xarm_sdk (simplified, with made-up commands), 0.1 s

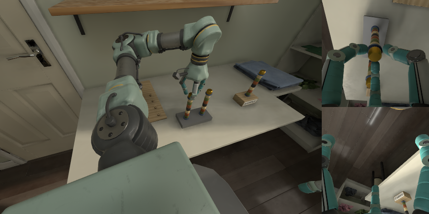R 451 -34 227, 0 0 -100, 0 100 0, 142, tips 0 -82 147, 71 41 147, -71 41 147. L 344 417 197, 0 0 -100, -54 84 0, 32, tips 0 24 147, 21 -12 147, -21 -12 147. Base. Head 67 46. Camera 56 77 551, 26 64 -72, 92 -38 0
right.set_servo_cartesian([450.6, -33.6, 227.0, -179.9, -0.1, -180.0])
right.set_gripper_position(850)
right.move_thumb(0.0, -81.8, 146.7)
right.move_index(70.7, 40.8, 146.7)
right.move_middle(-70.7, 40.8, 146.7)
left.set_servo_cartesian([344.1, 417.1, 197.0, 180.0, 0.0, -147.6])
left.set_gripper_position(189)
left.move_thumb(0.0, 23.7, 147.0)
left.move_index(20.6, -11.9, 146.6)
left.move_middle(-20.7, -12.1, 146.6)
base.move(0.0, 0.0, 0.0)
head.move(67.4, 45.8)

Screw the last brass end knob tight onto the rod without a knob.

right.set_servo_cartesian([450.6, -33.6, 226.8, -179.9, -0.1, -180.0])
left.set_servo_cartesian([344.5, 416.6, 197.0, 180.0, -0.1, -109.4])
left.set_gripper_position(127)
left.move_thumb(0.0, 17.4, 147.0)
left.move_index(16.6, -9.9, 146.6)
left.move_middle(-16.8, -9.7, 146.6)
head.move(67.3, 45.8)
